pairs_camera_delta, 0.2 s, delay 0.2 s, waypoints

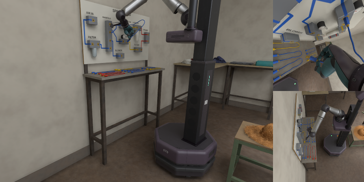R -52 -454 1450, 40 85 35, 3 -40 92, 0, tips 17 36 106, 19 52 108, 7 45 63, -10 43 56, -22 42 51. Base. Camera 996, 2 -97 -25

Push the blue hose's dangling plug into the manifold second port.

position x=-21 y=-60 z=-51 rotation rx=-4.0 ry=+10.2 rz=+19.2 grip=+1 thumb thumb_x=+1 thumb_y=+10 thumb_z=-5 index index_x=+2 index_y=-9 index_z=-6 middle middle_x=+0 middle_y=-1 middle_z=+0 ring ring_x=+0 ring_y=+0 ring_z=+0 little little_x=+0 little_y=+0 little_z=+0 | base forward=+0 left=+0 turn_left=+0.0
